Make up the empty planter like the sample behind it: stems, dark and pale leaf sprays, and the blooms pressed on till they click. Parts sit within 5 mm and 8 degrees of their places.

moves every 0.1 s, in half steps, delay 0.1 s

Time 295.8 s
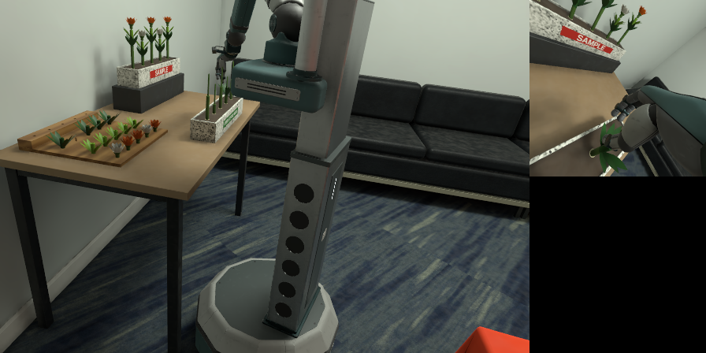C524 R457578680496600508464491593037t515521624i524572626m506573626e494459599

R480528511507496503500
R485528518504498501500
R493520526
R499508531502502500500
R502500526
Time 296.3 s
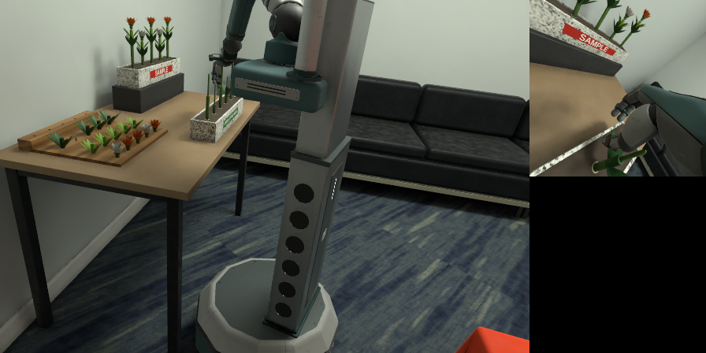C524 R454584685495599512463487592036t515521624i524572626m506573626e491466603

R503498516
R502498508
hold
hold
hold
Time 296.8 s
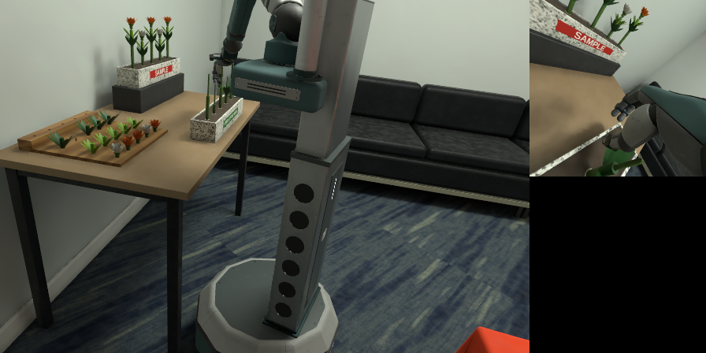C524 R454584688495599513463486592036t515521624i524572626m506573626e491468604

hold
R494480493t500505500i500494500m500494500
R484458485500498500500
R472448475500494500500t500505500i500494500m500494500
R459456464500492500500t500502500i500499500m500499500
R436470451498486500500t500504499i500497499m500498499
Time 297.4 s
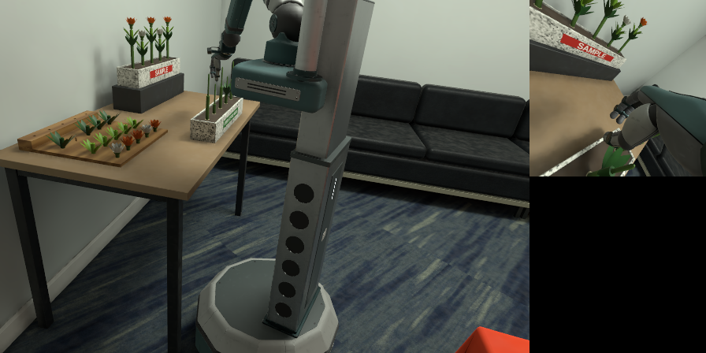C524 R449575683494599513460486591025t515526625i524566626m506567626e490460599

R416486436498482498500t500503500i500499500m500498500
R409500430498480498500t500503499i500498499m500497499
R406512428496480499500t500506499i499496500m500496499
R404520429495480497500t499500500i500501500m501500500
R404524429495480497500t500498501i500501501m500501501
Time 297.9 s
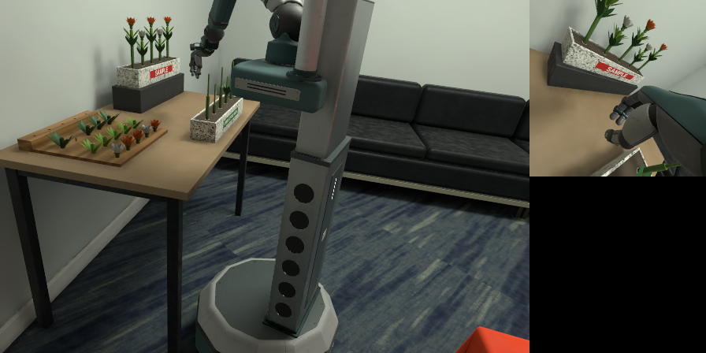C524 R429575667494599509446489584016t515531623i523563625m506563624e483458593

R406526428495480497500t500497501
R407528430495480497500
R405530431497480497500
R406532428498480498500
R406530428497480497500
